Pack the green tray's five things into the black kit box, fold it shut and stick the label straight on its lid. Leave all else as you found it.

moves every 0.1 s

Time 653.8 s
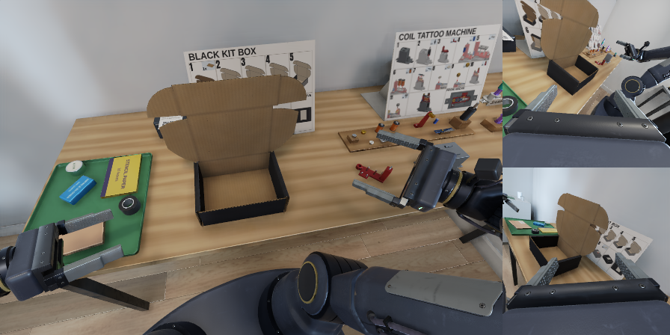C552 R559586325420512559551460576110e561537242 L438596289580526554560465428110e427536206

hold
R500498500 L500498500
R500494500e500494500 L500494500e500494500
R500488500e500487501 L500488500e500487501
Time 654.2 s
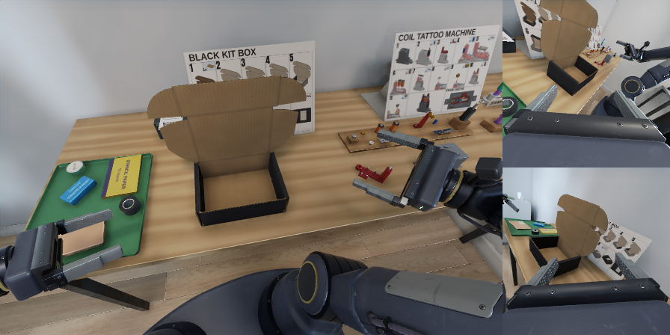C552 R559585325420512559551460576110e561537242 L438596289580526554560465428110e427536206

R500482500e500481501 L500482500e499481501
R500478500e500479499 L500478500e500480499
R500473500e498480496 L500473500e502479496
R500474500e498480497 L500474500e502480497
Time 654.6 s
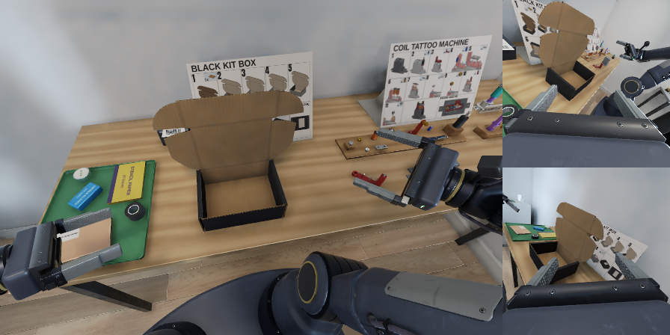C552 R559584325420512559551460576110e560537241 L438595290580526554560465428110e428536205

R500477500e499480499 L500477500e501480499
R500480500e500479500 L500481500e500479501
R500480500e500479500 L500480500e499479501
R500479500e500478500 L500478500e500478500
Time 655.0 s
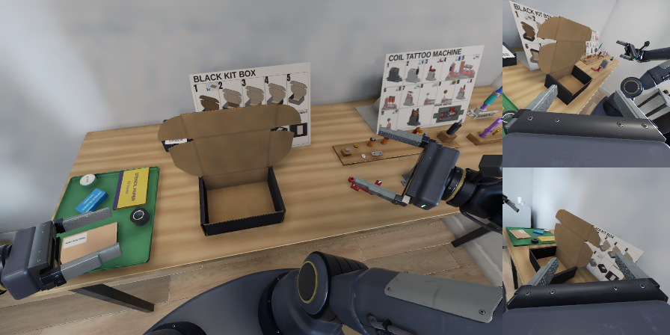C552 R559584325420512559551460576110e560538241 L438595290580526554560465428110e428537205

R500478500e500479500 L500478500e500479499
R500480500e500479500 L500480500e499479500
R500479500e500479500 L499480500e500479501
R500479500e500479500 L499479499e500479500
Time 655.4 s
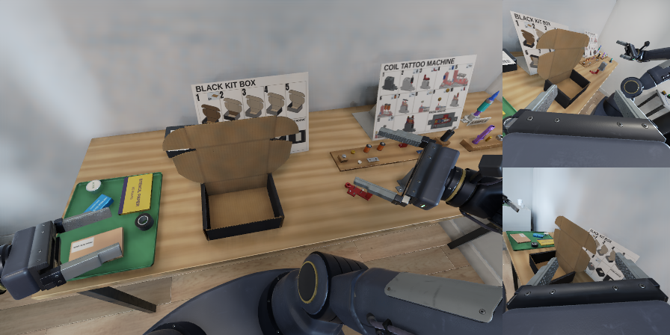C552 R559584325420512559551460576110e560538241 L438595290580526554560465428110e428537205

R500480500e500479500 L500479500e500479500
R500479500e500479500 L500479500e500479500
R500479500e500479500 L500480500e500479500
R500478500e500478500 L500479500e500478500
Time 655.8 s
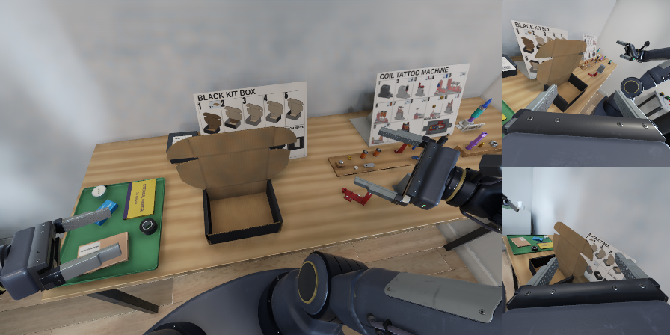C552 R559584325420512559551460576110e560538241 L438595289580526554560465428110e428537205

R499479499e500479500 L500479500e500478501
R499481500e501478502 L500481500e499478502
R500486500e502478505 L500485500e497478505
R500492500e502486504 L500492500e498486504
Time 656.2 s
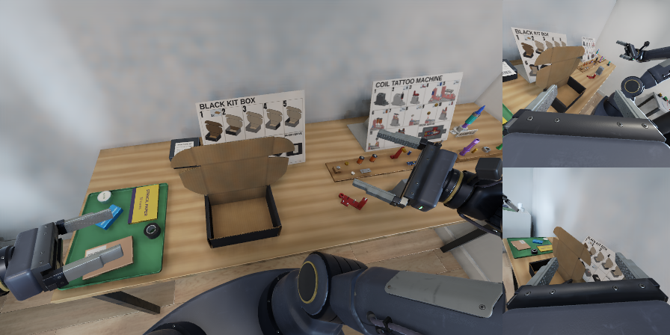C552 R559586325420512559551460576110e561538242 L438596290580526554560465428110e427537206

hold
hold
R500499500
hold
hold
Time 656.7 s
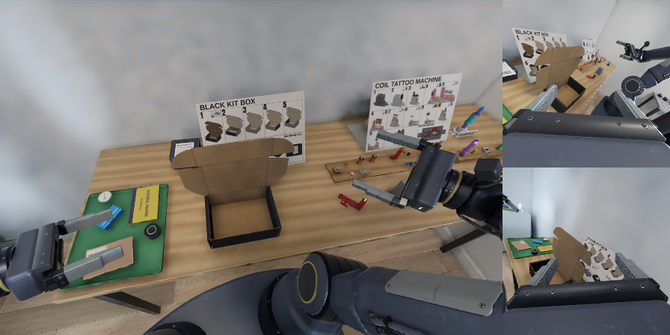C552 R559586325420512559551460576110e561537242 L438597290580526554560465428110e427535206

B497499497
B486496488
B471491474
B458488463
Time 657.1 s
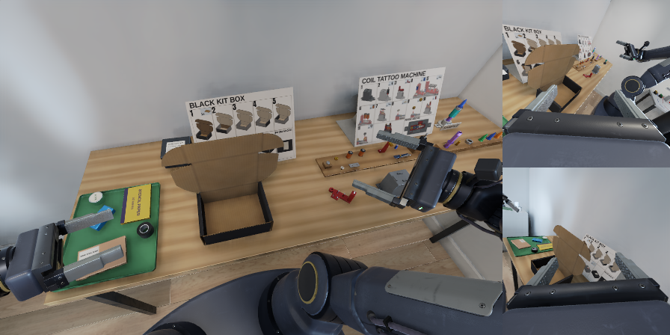C552 R560586324420512559551460576110e560537244 L438597289580526554560465428110e427535206

B451486457
B451486457
B460489464
B473492476
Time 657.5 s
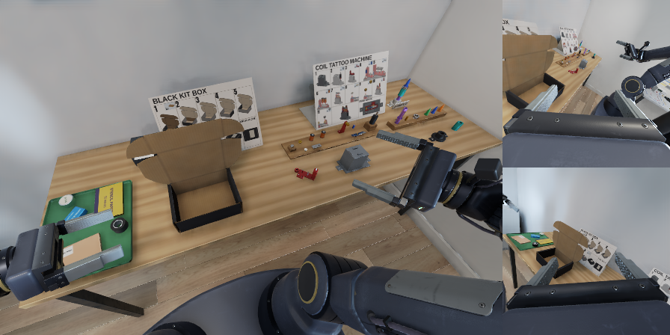C552 R559586325420511559551460576110e559537245 L438596290580526554560465428110e426536208

B489497490
hold
hold
hold
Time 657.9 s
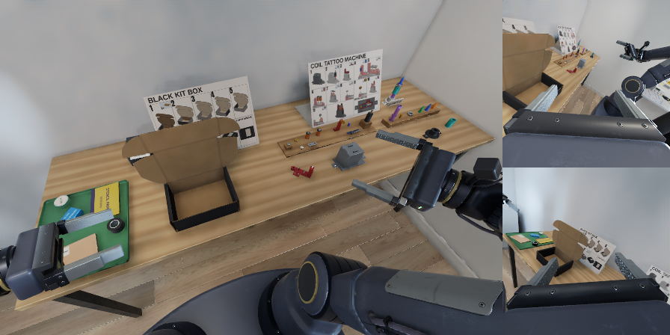C552 R559586325420512559551460576110e561537242 L438597289580526554560465428110e427535206

hold
hold
hold
hold
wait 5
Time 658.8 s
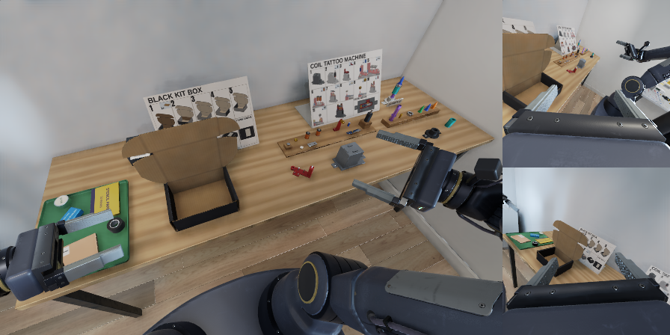C552 R559586325420512559551460576110e561537242 L438596290580526554560465428110e427535206

L486512512499496502500
L471525524498492504500
L464531530496489506500
L463529530495486507500
